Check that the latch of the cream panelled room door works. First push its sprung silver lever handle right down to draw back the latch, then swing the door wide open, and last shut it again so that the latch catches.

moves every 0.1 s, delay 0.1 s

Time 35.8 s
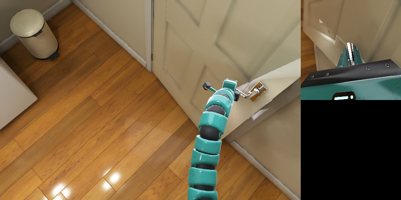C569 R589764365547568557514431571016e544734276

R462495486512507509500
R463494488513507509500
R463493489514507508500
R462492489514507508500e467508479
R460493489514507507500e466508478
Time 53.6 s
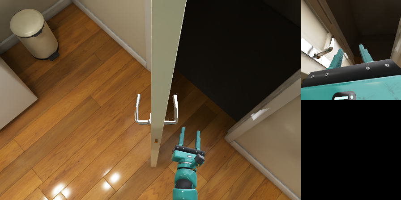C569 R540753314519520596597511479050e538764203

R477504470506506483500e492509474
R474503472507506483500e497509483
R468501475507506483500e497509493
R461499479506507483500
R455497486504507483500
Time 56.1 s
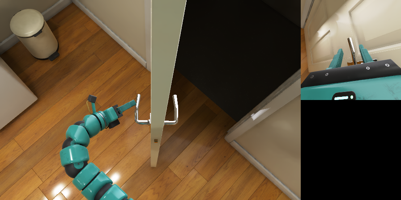C569 R483745340571542556552415497050e465724256

hold
hold
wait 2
R501499499
hold
hold
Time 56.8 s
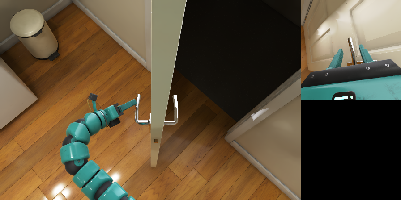C569 R483745340571543555552415499050e465723257

hold
R511506508
R523512516
R526513518
R520510514
R511505507
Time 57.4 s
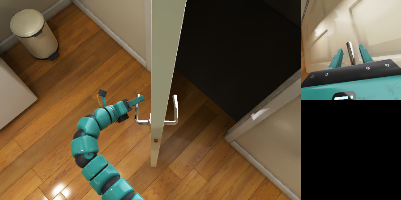C569 R492750346572543555552415499050e470725261

hold
R500499499
R500499499500500500460
hold
hold
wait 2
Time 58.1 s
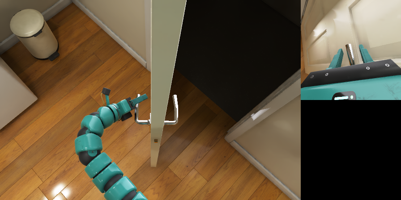C569 R494751347572543555552415499050e472726263

hold
hold
hold
R501498499
R508498499502500500500
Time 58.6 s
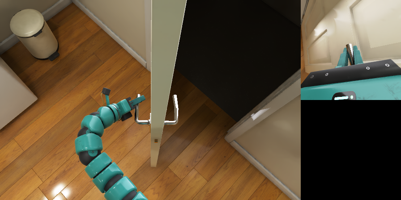C569 R493751347571544555553415501017e472726262

R516498498502498500500
R528498498502496500500
R538498498502495499492
R546498499503495499500
R551498501503495499500e535522490
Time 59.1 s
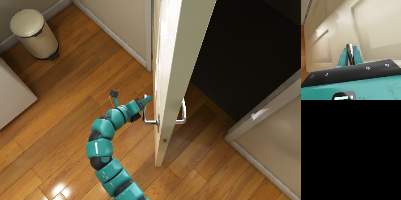C569 R502751347565546560554416506016e481734258

R552498503502494499500e535518491
R552498504502495498500e536516495
R550498506503495498500
R549498507503495498500
R548499509502495498500
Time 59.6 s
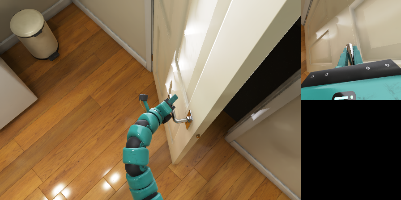C569 R528752349554546571552416514016e501744253

R548500510500495498500
R547504511496495497500
R546508511493495495500
R543513511490495494500
R540515510487495493500
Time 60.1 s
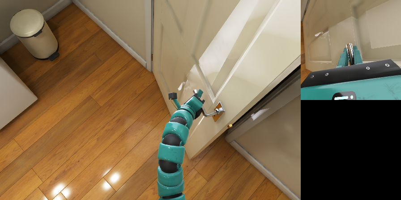C569 R553752355544549575546416527016e521745256

R537517509486495493500
R534518508485495492500
R533518507485495492500
R532516507486495492500
R534517507486495492500
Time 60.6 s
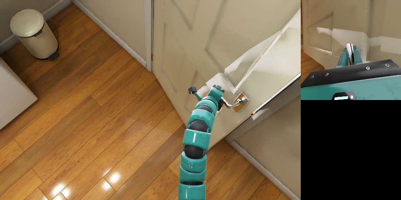C569 R574759361543560568531420552016e539741267

R535516508486495491500
R538515510486494491500
R539514512487493491500
R539512514490493492500
R537510515492493494500
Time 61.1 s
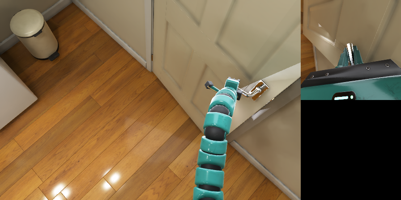C569 R595765369544568558511431572016e554733278

R531507514495495496500
R524505511497496498500
R515504506498497499500
R510503502499498500500
R507503500499498500500
